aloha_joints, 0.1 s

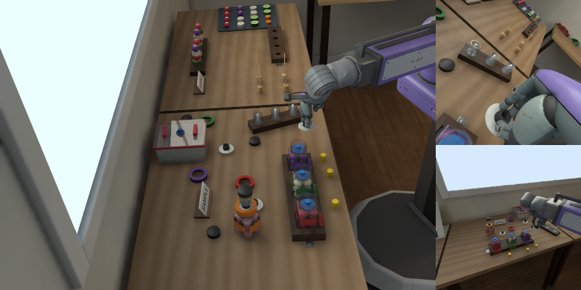R joints -10 96 34 -31 -111 112, 534 -6 149, 2 6 -100, -33 -94 -6, 14, tips 16 34 121, 23 63 123, 6 62 122, -8 29 64, -17 31 57. Torso joints 684. Base. Camera 1130 1054 1071, -21 -74 -64, -93 34 -9
[-0.180, 1.672, 0.034, -0.538, -1.938, 1.957, 0.15, 0.016, 0.034, 0.121, 0.023, 0.063, 0.123, 0.006, 0.062, 0.122, -0.008, 0.029, 0.064, -0.017, 0.031, 0.057, 0.684, 0.000, 0.000, 0.000]

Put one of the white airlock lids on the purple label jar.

[-0.209, 1.693, 0.042, -0.542, -1.874, 1.822, 0.00, 0.017, 0.048, 0.116, 0.022, 0.056, 0.121, 0.006, 0.055, 0.119, -0.009, 0.029, 0.063, -0.016, 0.031, 0.058, 0.684, 0.000, 0.000, 0.000]
